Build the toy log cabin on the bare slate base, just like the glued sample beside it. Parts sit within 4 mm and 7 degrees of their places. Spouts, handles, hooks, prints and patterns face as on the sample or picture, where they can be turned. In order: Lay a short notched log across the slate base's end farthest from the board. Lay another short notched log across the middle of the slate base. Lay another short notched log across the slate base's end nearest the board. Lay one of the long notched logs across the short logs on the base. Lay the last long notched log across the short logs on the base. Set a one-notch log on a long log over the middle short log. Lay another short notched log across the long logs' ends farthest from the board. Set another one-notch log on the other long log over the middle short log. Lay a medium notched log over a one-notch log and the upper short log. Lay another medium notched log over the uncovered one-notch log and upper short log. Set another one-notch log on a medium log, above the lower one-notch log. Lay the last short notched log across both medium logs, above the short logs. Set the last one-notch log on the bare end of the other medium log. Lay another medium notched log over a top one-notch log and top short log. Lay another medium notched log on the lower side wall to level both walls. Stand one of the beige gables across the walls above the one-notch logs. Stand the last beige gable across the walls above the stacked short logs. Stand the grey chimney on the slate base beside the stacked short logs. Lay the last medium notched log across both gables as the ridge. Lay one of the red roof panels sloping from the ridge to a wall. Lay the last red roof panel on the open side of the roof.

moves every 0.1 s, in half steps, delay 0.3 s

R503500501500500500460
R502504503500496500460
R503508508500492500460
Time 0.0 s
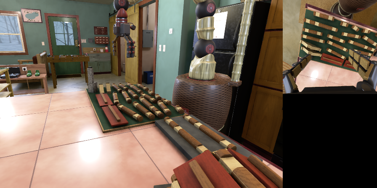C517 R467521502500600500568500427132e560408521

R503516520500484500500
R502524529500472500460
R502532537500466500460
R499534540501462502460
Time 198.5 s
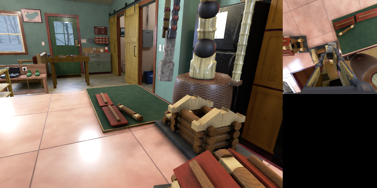C517 R520492389494600500487499599021e572413482

R574502418498488501500
R574508418498488501500
R576516422498488501500
R574526423497488499500
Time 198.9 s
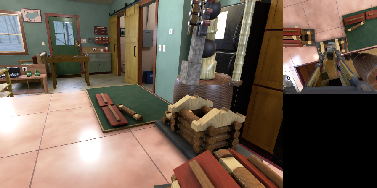C517 R536490371494600499479499598021e576418471

R570544431497490499500
R563560442498490501500
R544582465498492501500
R527600490497494499500
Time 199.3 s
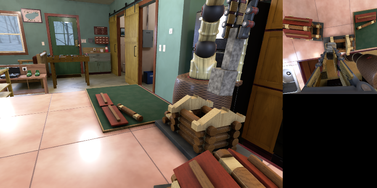C517 R553493353493600499470499595021e580426457

R505608516
R492602529
R489586531
R492568524
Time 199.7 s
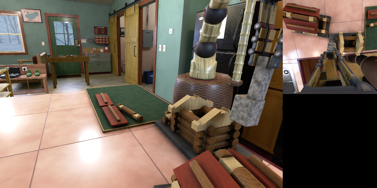C517 R563510343492600498465499593021e584433450

R494548518
R497530514
R497516511
R498508508
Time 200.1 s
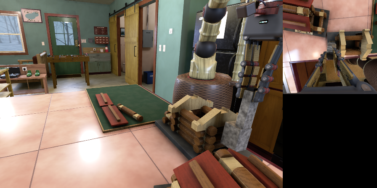C517 R561529348493600497464500593021e583433451

hold
hold
hold
hold
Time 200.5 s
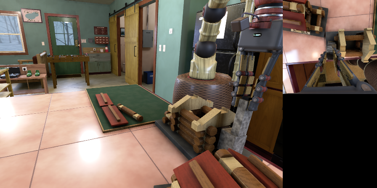C517 R561533349493600497464500593021e583434451

R499500506
R498500508
hold
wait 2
R500504504499500503500
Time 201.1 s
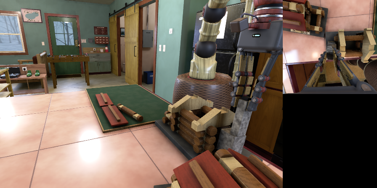C517 R561534350493600497464500593021e583434451

R501510509
R501510509
R501506506
R504504502
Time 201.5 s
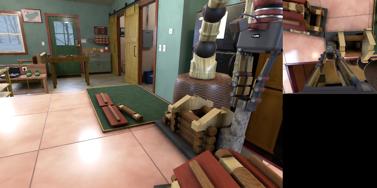C517 R561534350492600497464500593021e583433452

R506504501
R499504498501500494500
R490504499502500492500
R483506499504500491500
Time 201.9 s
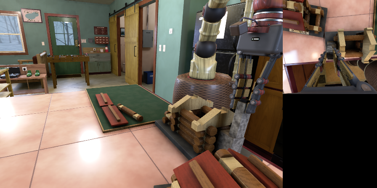C517 R561535350492600497464500593021e583434452

R486508500503500493500
R492508503501500497500
hold
hold
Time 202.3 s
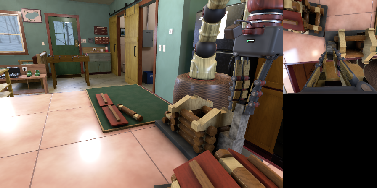C517 R559536349498600499464500593021e581436450

hold
R507496507497500507500
R513486509496500509500
R514482510496500509500
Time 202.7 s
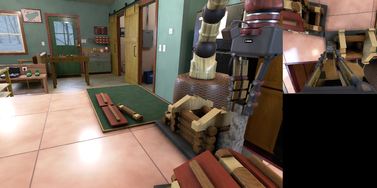C517 R559536349498600499464500593021e580437449

R510486508498500508500
hold
hold
hold
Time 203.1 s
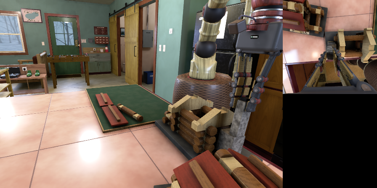C517 R561534350493600497464500593021e582434451

hold
hold
hold
hold
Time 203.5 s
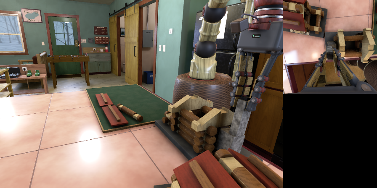C517 R561534350491600497464500593021e583433452

hold
R500510507498496504500
R501518509497494507500
R503516508499496506500
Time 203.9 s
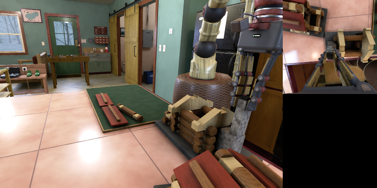C517 R561534350491600497464500593021e583433452

R502506503499498503500
R504502502
R504502502
R499502498501500494500
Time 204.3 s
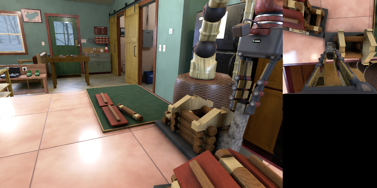C517 R561536351488599496462500592021e584433452

R491504496501500490500
R485508498501500490500
R486510500500500493500
hold
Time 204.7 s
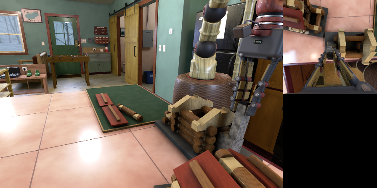C517 R561537350490599497462499592021e584434451

hold
hold
R506496506495498508500
R511486507495498510500
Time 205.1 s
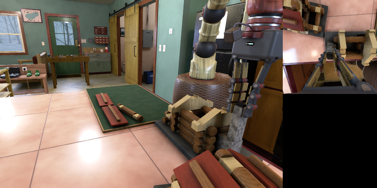C517 R559538350495600499462499592021e581436449

R513482509495500510500
R507484507495500508500
R503496508
hold
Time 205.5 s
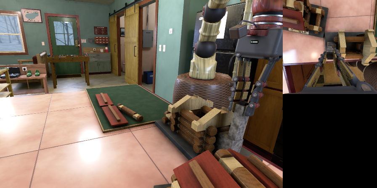C517 R560536350490599497462499592021e583434451

hold
hold
hold
hold
